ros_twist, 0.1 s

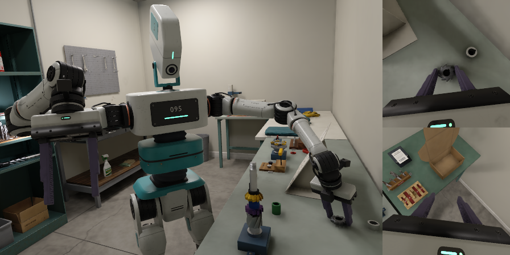R 571 -382 1121, 46 -7 -88, -14 -99 0, 72. L 536 451 800, -7 40 -91, 98 19 0, 55. Base. Camera 1089 -342 1325, -90 39 -19, 41 91 -7

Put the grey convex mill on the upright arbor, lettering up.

right_twist: {linear: {x: 0.000, y: 0.000, z: 0.000}, angular: {x: 0.00, y: 0.00, z: 0.00}}
right_gripper: {position: 0.072}
left_twist: {linear: {x: 0.003, y: -0.037, z: 0.120}, angular: {x: 0.00, y: 0.00, z: -0.56}}
left_gripper: {position: 0.045}
cmd_vel: {linear: {x: 0.000, y: 0.000}, angular: {z: 0.00}}
